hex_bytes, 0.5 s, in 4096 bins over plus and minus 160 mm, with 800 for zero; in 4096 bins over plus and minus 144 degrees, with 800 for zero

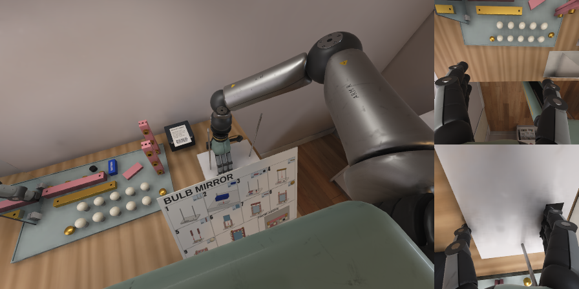R 10 641 399, -2 100 -8, 35 -7 -93, 126, tips 0 -73 146, 23 70 148, 0 70 148, -23 70 147. L -419 301 88, 0 100 0, 95 0 30, 126, tips 0 76 145, 23 -74 147, 0 -74 147, -23 -74 147. Base. Head -17 53. Camera 1429, 0 80 60, 100 0 0

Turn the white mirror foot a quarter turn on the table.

8467577F18057FE84120480080F7FF8007E57EF8007DF7EF8007E07EE7F97FB800800800800000800800800800800800800800800800800800800800800800800
